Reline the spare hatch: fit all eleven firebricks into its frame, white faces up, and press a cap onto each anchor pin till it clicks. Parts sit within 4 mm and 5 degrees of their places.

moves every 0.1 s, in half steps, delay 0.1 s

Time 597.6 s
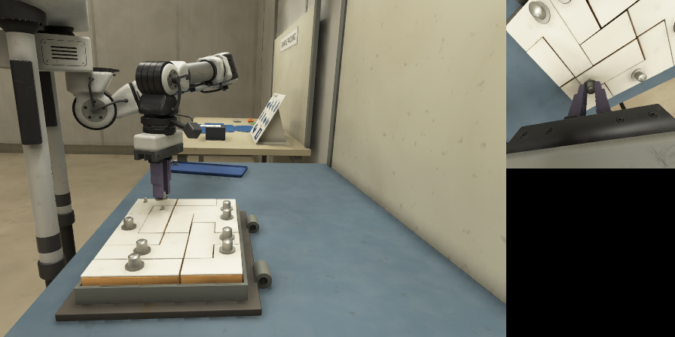C515 R455557410500600500472500404016e477491497

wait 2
R502502501
R502508501
R501510503
R499510502
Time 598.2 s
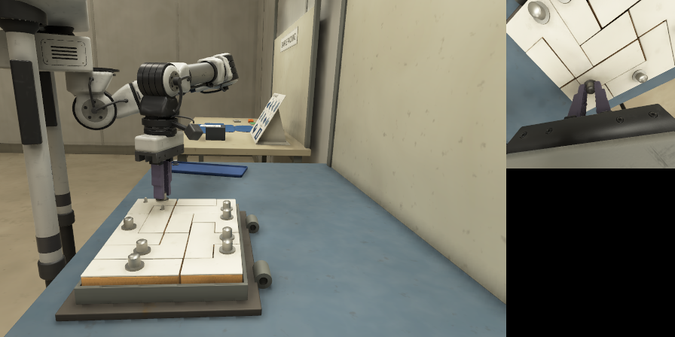C515 R455558410500600500472500404016e477491498

R500510500
R500512500
R500510500
R500510500
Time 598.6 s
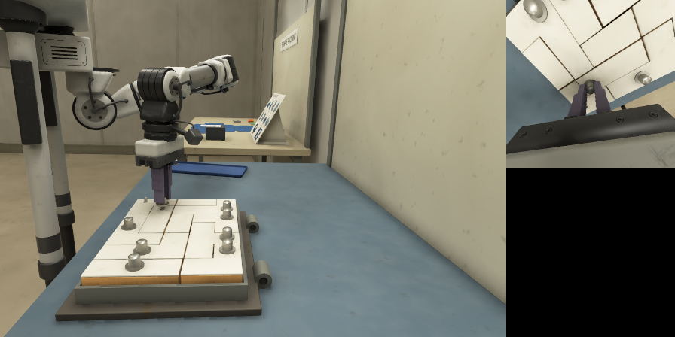C515 R455561410500600500472500404016e478492497

R500510500
R500510500
R500510500
R500510500
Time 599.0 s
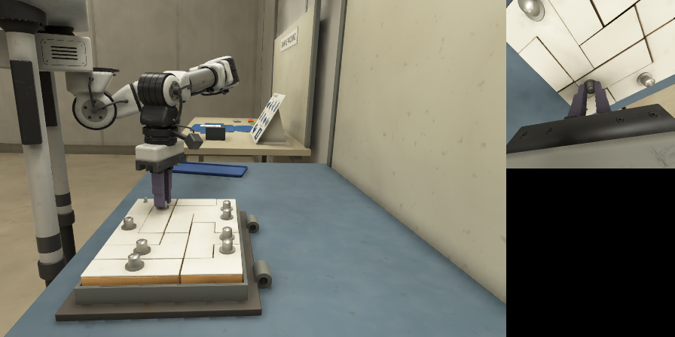C515 R455562410500600500472500404016e478493497

R500510500
R500514500
hold
R500508500
R500504500
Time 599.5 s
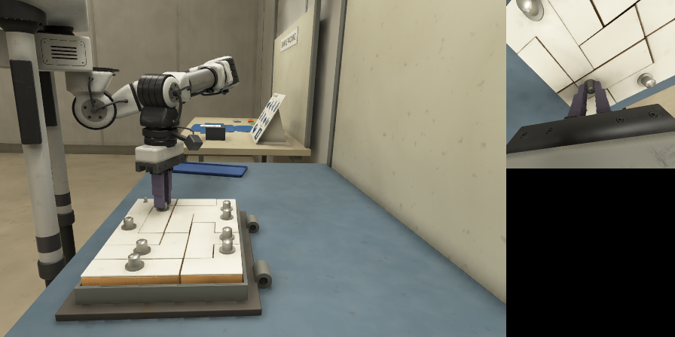C515 R455563410500600500473500404016e478493497

R500500500
R500498500
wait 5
R500498500500500500512
hold
hold
hold
hold
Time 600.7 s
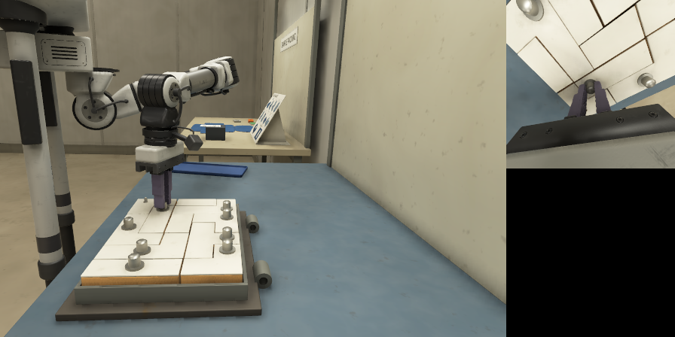C515 R455563410500600500473500404018e478493497

hold
R501490503
R502468505
R513460530
